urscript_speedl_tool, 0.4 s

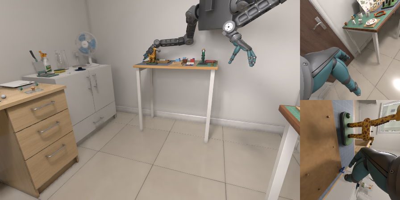R -71 195 1893, -72 65 23, -16 17 -97, 15, tips 15 25 125, 15 68 126, 6 44 74, -10 40 66. L 531 146 982, -8 100 0, -72 -6 69, 96, tips 15 12 123, 21 -106 124, 4 -106 125, -13 -107 122. Base. Camera 1063, -1 34 94, 100 3 0

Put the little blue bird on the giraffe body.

speedl(in_tool([0.003, -0.001, -0.002, -0.15, -0.33, -0.57]), a=5) # right
rq_move(215) # right
set_thumb([0.000, 0.000, 0.000]) # right
set_index([0.000, 0.000, 0.000]) # right
set_middle([0.000, 0.000, 0.000]) # right
set_ring([0.000, 0.000, 0.000]) # right
speedl(in_tool([0.000, 0.000, 0.000, 0.00, 0.00, 0.00]), a=5) # left
rq_move(0) # left
set_thumb([0.000, 0.000, 0.000]) # left
set_index([0.000, 0.000, 0.000]) # left
set_middle([0.000, 0.000, 0.000]) # left
set_ring([0.000, 0.000, 0.000]) # left
set_base([0.000, 0.000, 0.000])
